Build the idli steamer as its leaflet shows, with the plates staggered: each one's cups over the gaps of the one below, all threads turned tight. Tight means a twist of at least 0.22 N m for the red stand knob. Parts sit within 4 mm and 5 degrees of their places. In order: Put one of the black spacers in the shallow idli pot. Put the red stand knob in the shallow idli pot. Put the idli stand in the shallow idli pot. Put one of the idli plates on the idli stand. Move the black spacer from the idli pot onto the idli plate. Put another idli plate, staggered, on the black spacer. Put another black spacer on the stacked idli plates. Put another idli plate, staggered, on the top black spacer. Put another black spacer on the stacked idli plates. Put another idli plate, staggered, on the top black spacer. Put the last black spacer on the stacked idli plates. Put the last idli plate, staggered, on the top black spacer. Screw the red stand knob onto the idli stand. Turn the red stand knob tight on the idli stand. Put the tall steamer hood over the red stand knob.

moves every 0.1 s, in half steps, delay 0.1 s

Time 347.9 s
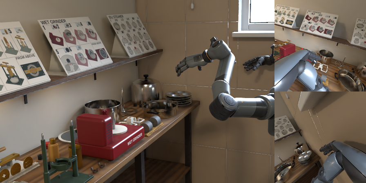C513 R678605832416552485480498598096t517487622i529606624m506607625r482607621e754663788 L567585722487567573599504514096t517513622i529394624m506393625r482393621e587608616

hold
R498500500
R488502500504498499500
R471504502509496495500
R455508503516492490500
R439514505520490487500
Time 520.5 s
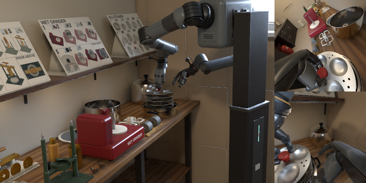C513 R562629832449582476467507594041t518503623i527587625m506535576r487540567e684576819 L532625818505598519524480595031t517477624i526428624m506431624r486457556e514542754

Lt500506500i500495500m500494500r500501502
Lt500507500i501492500m500491500r500501505
Lt500505500i501492500m500491500r500501505
Li500497500m500496500r500501505
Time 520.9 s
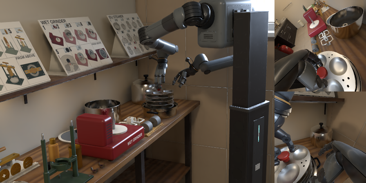C513 R562629832449582476467507594041t518503623i527587625m506535576r487540567e684576819 L532625819505598520524479595041t517482624i526423624m506425624r487458558e514542754

L500500500500494500500i500502500r500501505
L500500498500458500500m500501500r500501504
L499502496500418498500r500501503
L501502496500402498500r500501502e498516484
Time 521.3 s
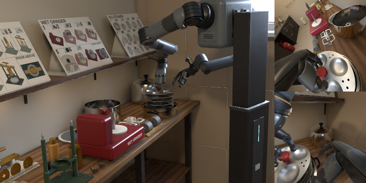C513 R562629832449582476467507594041t518503623i527587625m506535576r487540567e684576819 L532625819502598521511479597047t517485624i526421625m506421624r487459565e515543754

L502500498500400500500
L502500500500400500500
L502500500502400500500
L502500500502400498500
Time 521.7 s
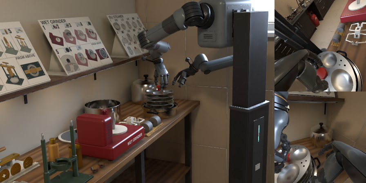C513 R562629832449582476467507594041t518503623i527587625m506535576r487540567e684576819 L532625818487598517441479578046t517485624i526422625m506421624r487460567e514547750

L502500502502400498500e485514453
L502500502502400500500
L502500502500400500500
L499500504502400498500
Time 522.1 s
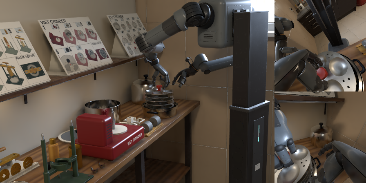C513 R562629832449582476467507594041t518503623i527587625m506535576r487540567e684576819 L532625818479598504404478515046t517485624i526422625m506421624r487460567e511551739

L499500504502400498500
L500500502502402500500e494514444
L497500504502404500500
L497500504502406500500
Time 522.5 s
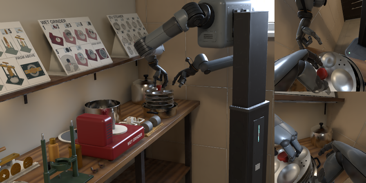C513 R562629832449582476467507594041t518503623i527587625m506535576r487540567e684576819 L532625819482598488420479444046t517485624i526422625m506421624r487460567e510555727

L498500502502408500500
L500500500502408500500
L498500500504404501500
L498500500506402503500
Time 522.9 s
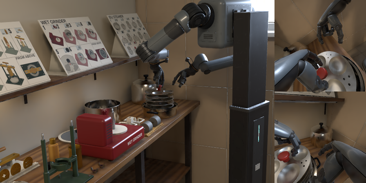C513 R562629832449582476467507594041t518503623i527587625m506535576r487540567e684576819 L532625819495598479476479405046t517485624i526422625m506421624r487460567e513561719

L498502500506400503500
L500502498506400503500
L498502498505400505500
L500502498505400507500
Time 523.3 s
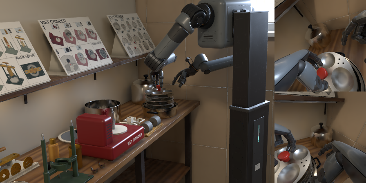C513 R562629832449583476467507594041t518503623i527587625m506535576r487540567e684576819 L532625819509598484548482414046t517485624i526422625m506421624r487460567e524573715

L500500498503406507500e561536538
L502500498501442504500
L502500498499480504500
L500500498
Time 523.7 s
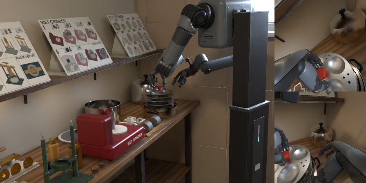C513 R562629832449582476467507594041t518503623i527587625m506535576r487540567e684576819 L532626819513599495590486458046t517485624i526422625m506421624r487460567e536581721

hold
Lt500497500i500502500m500502500
Lt500495500i500505500m500505500
hold
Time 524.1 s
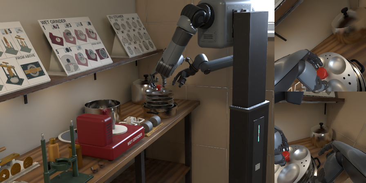C513 R562629832449583476467507594041t518503623i527587625m506535576r487540567e684576819 L532626819512599494591487460046t517484624i526422625m506422624r487460567e537581721

Lt500495500i500505500m500505500
R500500500 Lt500496500i500504500m500504500
Lt500496500i500504500m500504500
Lt500496500i500504500m500504500
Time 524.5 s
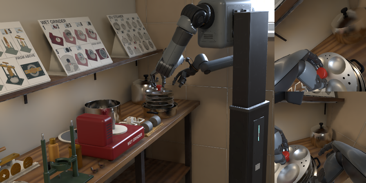C513 R562629832449582476467507594041t518503623i527587625m506535576r487540567e684576819 L532626819512599494590487460034t517479624i526428625m506428624r487460567e537581721

Lt500495500i500499500m500504500
Lt500500499i500499500m500502500
Lt500495499i500503500
Lt501490498i500506499m500504499r500500497
Lt501492499i500505499m500503499
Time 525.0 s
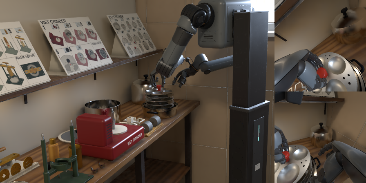C513 R562629832449582476467507594041t518503623i527587625m506535576r487540567e684576819 L532626819512599494590487459030t517477624i526429625m506430625r487460567e537581721

L500500500500506500500t501491498m500504498r500500497
L500500500498542500500i500504499r500500497
L500502500498580500500r500500497
L500500500500596500500t501490498i500505499m500504499r500500497e435458460
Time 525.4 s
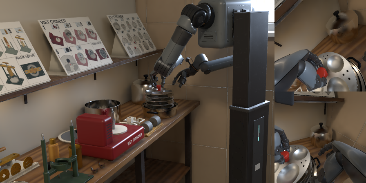C513 R562629832449582476467507594041t518503623i527587625m506535576r487540567e684576819 L532626819510599491580486441029t517476623i526429625m506431624r487460563e534580720

L502500500500598498500t500489498i500506499m500505499r500500497
L502502500498600498500t500487498i499507499
L502502498498600500500t500488497r500499497
L502500498500596500500
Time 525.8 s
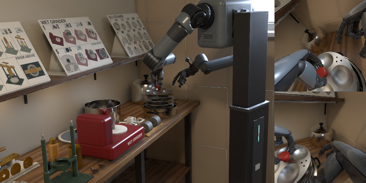C513 R562629832449582476467507594041t518503623i527587625m506535576r487540567e684576819 L532626819501599485518485403028t517475624i526429625m506431624r487460559e521570713

L502502498500594498500m500506498
L502502498498590498500r500499499
L503502496498584500500
L503502496498584500500
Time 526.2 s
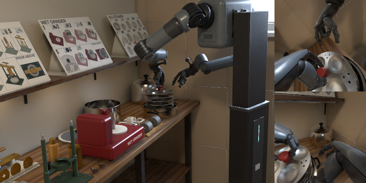C513 R562629832449583476467507594041t518503623i527587625m506535576r487540567e684576819 L532626818491599488452486414028t517475623i526430625m506431624r487459557e510557717

L503502496498586500500
L503502494498590500500
L503502494498594500500
L503502494496596499500
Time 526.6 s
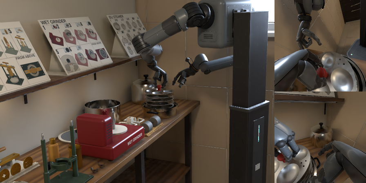C513 R562629832449582476467507594041t518503623i527587625m506535576r487540567e684576819 L532626818486599496409485462028t516476623i526430625m506431624r487458557e507550728

L501502494498598500500
L501502494498600502500
L501500494498600502500
L501500494498598502500
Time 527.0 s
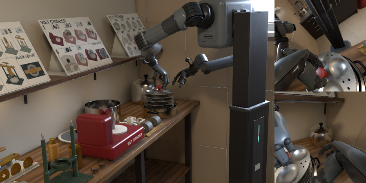C513 R562629832449583476467507594041t518503623i527587625m506535576r487540567e684576819 L532626818487599506407485534028t516476623i526431625m506432624r487458557e510548742

L499500496500598502500
L498500498500600502500e518482543
L498500498500600502500
L498500498500598502500t502488498i500504499m500503499r500499499
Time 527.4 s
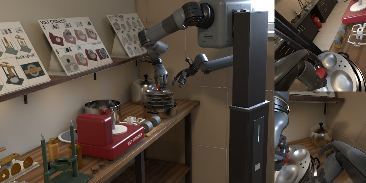C513 R562629832449582476467507594041t518503623i527587625m506535576r487540567e684576819 L532626817495599513456486588029t516477623i526431625m506432624r487458557e515545752

L498500498500592502500t502486497m500504499
L498500498500558502500i500505499
L500500498500520502500
hold
